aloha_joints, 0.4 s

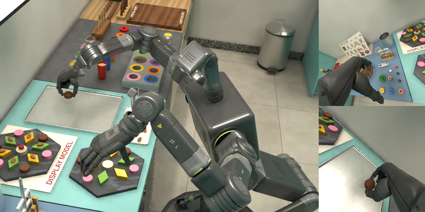R joints 132 69 -107 102 -110 71 -125, 598 -401 60, 0 0 -100, 94 -33 0, 19, tips 15 23 124, 15 69 125, 7 44 72, -10 41 64, -21 39 58. L joints 146 54 -83 92 91 -97 39, 546 287 299, 0 0 -100, -100 0 0, 96, tips 15 12 123, 21 -106 124, 4 -106 125, -13 -107 122, -28 -104 102. Torso joints 93. Base. Camera 687 1130 1139, -25 -76 -60, -96 26 7
[2.550, 0.935, -1.451, 1.611, 1.582, -1.699, 0.678, 1.00, 0.015, 0.012, 0.123, 0.021, -0.106, 0.124, 0.004, -0.106, 0.125, -0.013, -0.107, 0.122, -0.028, -0.104, 0.102, 2.312, 1.207, -1.869, 1.777, -1.926, 1.233, -2.179, 0.19, 0.015, 0.023, 0.124, 0.015, 0.069, 0.125, 0.007, 0.044, 0.072, -0.010, 0.041, 0.064, -0.021, 0.039, 0.058, 0.093, 0.000, 0.000, 0.000]

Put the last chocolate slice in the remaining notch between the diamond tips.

[2.550, 0.935, -1.451, 1.611, 1.582, -1.698, 0.678, 1.00, 0.015, 0.012, 0.123, 0.021, -0.106, 0.124, 0.004, -0.106, 0.125, -0.013, -0.107, 0.122, -0.028, -0.104, 0.102, 2.330, 1.084, -1.850, 1.964, -1.938, 1.326, -1.949, 0.04, 0.015, 0.028, 0.124, 0.015, 0.064, 0.125, 0.007, 0.044, 0.069, -0.010, 0.041, 0.061, -0.021, 0.040, 0.056, 0.094, 0.000, 0.000, 0.000]
